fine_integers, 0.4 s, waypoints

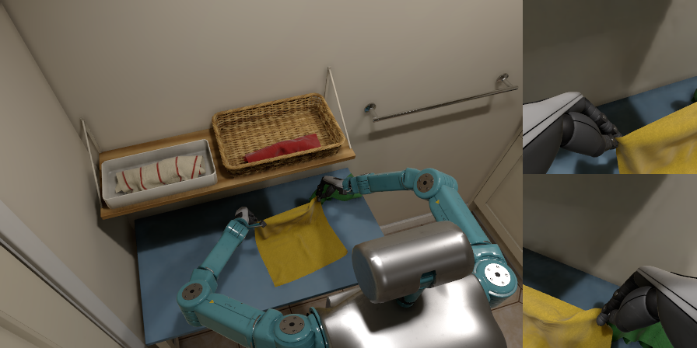R 624 -58 109, -8 57 -82, 99 13 0, 0, tips 9 50 121, 19 34 118, 2 55 129. L 587 206 108, 6 -47 -88, -99 -12 0, 0, tips 12 -47 123, 22 -48 125, 4 -51 127. Base. Camera -164 346 1386, 60 -14 -79, -27 -96 -3
62403,-5778,10921,-17270,-19763,-5449,0,914,5009,12093,1927,3405,11827,239,5535,12920,58695,20599,10818,20784,-18340,5167,0,1158,-4735,12276,2172,-4796,12487,395,-5050,12746,0,0,0

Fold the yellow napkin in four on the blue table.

60814,-5900,11096,-17449,-19804,-5796,0,1920,7829,10423,1800,2336,11175,562,3386,11717,57079,20543,11232,21225,-18184,5608,0,2029,-8001,10286,1739,-2303,11058,515,-3365,11766,19,5,1
